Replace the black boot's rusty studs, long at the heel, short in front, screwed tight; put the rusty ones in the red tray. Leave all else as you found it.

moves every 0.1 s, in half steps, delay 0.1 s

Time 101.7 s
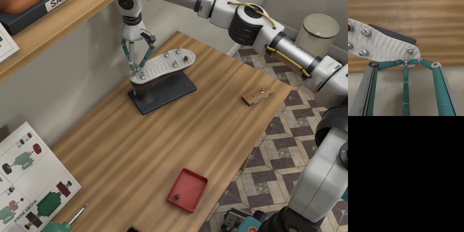C555 R469722460501600500409501459020t500484699i514508700m486508700e556660445

R502496496498370501500
R502498496500366500500
R500498497500366500500
R500498497500364500500
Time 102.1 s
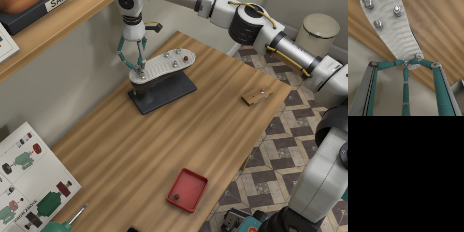C555 R469721460501600500463500407020t500484699i514508700m486508700e556660445

R500498497500366500500
R502498496500366500500
R502498496500366500500
R502498496500364500500
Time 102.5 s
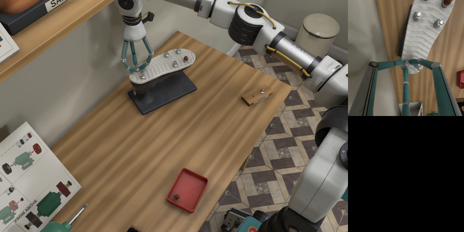C555 R469722460501600500542500409020t500484699i514508700m486508700e556660445

R502496496500364500500
R500496497498364501500
R500496497498366501500
R500498497500366500500
